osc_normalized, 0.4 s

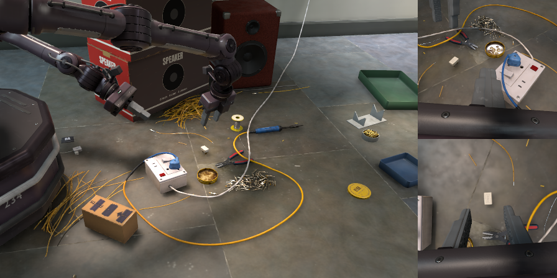R 598 -429 150, 10 33 -94, 95 -31 0, 42. L 454 -276 180, 24 -84 -49, -97 -21 -12, 0. Camera -326 -1000 798, 71 44 -56, 54 -84 3

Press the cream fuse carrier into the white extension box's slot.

[-0.003, -0.001, -0.225, 0.000, 0.000, 0.000, 0.23, 0.001, -0.001, -0.226, 0.000, 0.000, 0.000, 0.99]
